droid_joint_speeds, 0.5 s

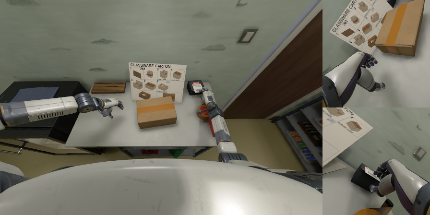R joints 12 13 3 62 132 -18 -122, 673 -317 79, 74 9 -67, 66 8 74, 33, tips 15 23 124, 21 71 125, 4 71 125, -12 71 121, -28 73 109. L joints 79 69 -115 110 54 -28 28, 472 289 141, -6 4 -100, -84 54 7, 68, tips 15 -5 124, 21 -88 125, 4 -88 125, -12 -88 122, -27 -89 109. Torso joints 888. Base. Head 0 57. Camera 120 0 746, 54 0 -84, 0 -100 0

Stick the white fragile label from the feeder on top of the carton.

[0.24, -0.08, 0.06, -0.31, -0.05, -0.08, -0.10, 0.73, -0.001, 0.007, 0.000, 0.000, -0.004, 0.000, 0.000, -0.003, 0.002, 0.000, -0.010, 0.000, 0.000, -0.010, 0.000, 0.00, 0.00, 0.00, 0.01, -0.01, 0.00, 0.01, 0.29, 0.000, 0.000, 0.000, 0.000, 0.000, 0.000, 0.000, 0.000, 0.000, 0.000, 0.000, 0.000, 0.000, 0.000, 0.000, 0.000, 0.000, 0.000, 0.000, 0.00, 0.00]
